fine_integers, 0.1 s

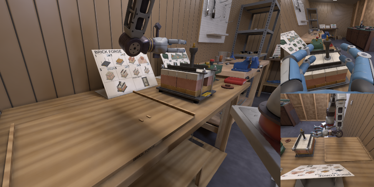R 547 -412 1095, -65 -76 -4, -76 65 1, 70, tips 18 -43 146, 18 43 146, -18 43 147, -18 -42 147. Base. Camera 501 288 1096, 30 -89 -34, -95 -32 -1
54696,-41157,109520,7017,-14996,6594,7008,1836,-4332,14612,1842,4276,14639,-1842,4251,14667,-1842,-4238,14660,0,0,0

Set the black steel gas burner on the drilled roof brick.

done
